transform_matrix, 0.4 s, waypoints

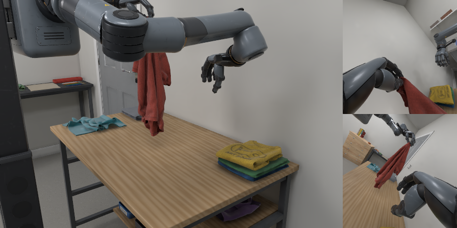R 467 -367 1155, 9 41 -91, 23 88 42, 44, tips 17 17 124, 26 77 125, 6 77 124, -15 77 121. L 477 39 1370, 36 -45 -82, -52 63 -57, 0, tips 18 -52 121, 25 -67 123, 6 -61 126, -14 -59 121. Base. Camera -201 -1061 1335, 56 78 -29, 81 -59 -2
right matrix: -0.969 0.229 0.095 0.467 0.247 0.880 0.406 -0.367 0.009 0.417 -0.909 1.155; gripper: 0.044; thumb: 0.017 0.017 0.124; index: 0.026 0.077 0.125; middle: 0.006 0.077 0.124; ring: -0.015 0.077 0.121
left matrix: -0.777 -0.519 0.356 0.477 -0.629 0.635 -0.448 0.039 0.006 -0.572 -0.820 1.370; gripper: 0.000; thumb: 0.018 -0.052 0.121; index: 0.025 -0.067 0.123; middle: 0.006 -0.061 0.126; ring: -0.014 -0.059 0.121
base: 0.000 0.000 0.000

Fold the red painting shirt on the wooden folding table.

right matrix: -0.969 0.229 0.097 0.467 0.248 0.880 0.405 -0.368 0.008 0.416 -0.909 1.156; gripper: 0.043; middle: 0.006 0.078 0.124; ring: -0.015 0.078 0.121
left matrix: -0.777 -0.519 0.356 0.476 -0.629 0.635 -0.449 0.039 0.006 -0.573 -0.820 1.371; thumb: 0.023 -0.082 0.100; index: 0.024 -0.051 0.118; middle: 0.006 -0.044 0.118; ring: -0.014 -0.060 0.121
